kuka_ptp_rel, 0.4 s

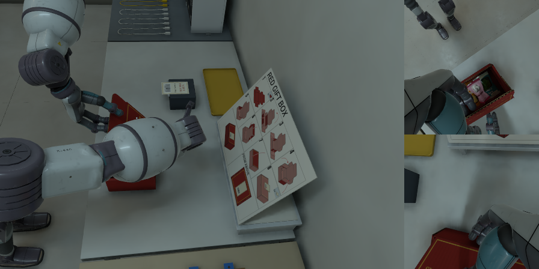R joints 108 25 -112 63 128 -70 49, 754 -46 105, -74 49 -45, 51 -2 -86, 60, tips 21 18 153, 29 97 154, 6 98 155. L joints 125 20 -111 120 70 -74 -78, 630 -49 244, 86 -2 -50, 50 -2 86, 32, tips 21 -31 153, 30 -84 154, 6 -84 155. Torso joints 492. Base. Camera 768 -699 953, 14 62 -77, 99 -13 8

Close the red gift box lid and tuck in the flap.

R: PTP_REL {A1 0.00, A2 -0.02, A3 0.01, A4 -0.05, A5 0.00, A6 -0.03, A7 -0.02}
L: GRIP(21.0)
L: SET_thumb({thumb_x 0.1, thumb_y -6.7, thumb_z 0.0})
L: SET_index({index_x 0.5, index_y 5.1, index_z -0.3})
L: SET_middle({middle_x -0.8, middle_y 7.3, middle_z -0.2})
